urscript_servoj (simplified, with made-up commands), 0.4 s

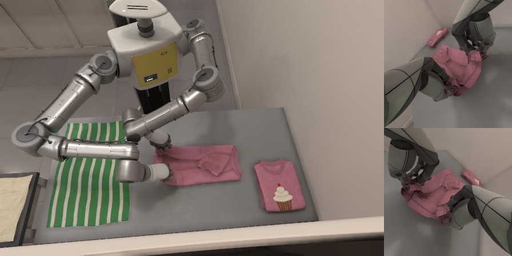R joints 72 73 -70 119 102 -51 -19, 574 -199 901, -1 -3 -100, 24 97 -3, 3, tips 18 45 132, 25 64 135, 6 64 135, -11 58 131. L joints 110 5 -91 85 -91 99 -33, 455 -149 901, -3 -3 -100, -65 -76 4, 1, tips 18 -46 132, 23 -63 135, 7 -63 135, -11 -58 132. Torso joints 628. Base. Camera 831 -210 1844, -38 23 -89, 47 88 3
right: servoj([1.2501, 1.2740, -1.2166, 2.0841, 1.7868, -0.8822, -0.3319])
right: rq_move(248)
right: set_thumb([0.018, 0.045, 0.132])
right: set_index([0.025, 0.064, 0.135])
right: set_middle([0.006, 0.064, 0.135])
right: set_ring([-0.011, 0.058, 0.131])
left: servoj([1.9253, 0.0959, -1.5809, 1.4750, -1.5868, 1.7344, -0.5738])
left: rq_move(252)
left: set_thumb([0.018, -0.046, 0.132])
left: set_index([0.023, -0.063, 0.135])
left: set_middle([0.007, -0.063, 0.135])
left: set_ring([-0.011, -0.058, 0.132])
set_torso([0.628])
set_base([0.000, 0.000, 0.0000])

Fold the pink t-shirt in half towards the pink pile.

right: servoj([1.2712, 1.2607, -1.2120, 2.0784, 1.7844, -0.8997, -0.3117])
right: rq_move(255)
right: set_thumb([0.021, 0.071, 0.119])
right: set_index([0.022, 0.045, 0.127])
right: set_middle([0.006, 0.054, 0.131])
left: servoj([1.9332, 0.1250, -1.5737, 1.5013, -1.5799, 1.7405, -0.5764])
left: rq_move(255)
left: set_thumb([0.021, -0.072, 0.118])
left: set_index([0.022, -0.044, 0.127])
left: set_middle([0.006, -0.054, 0.131])
set_base([0.000, 0.000, -0.0003])
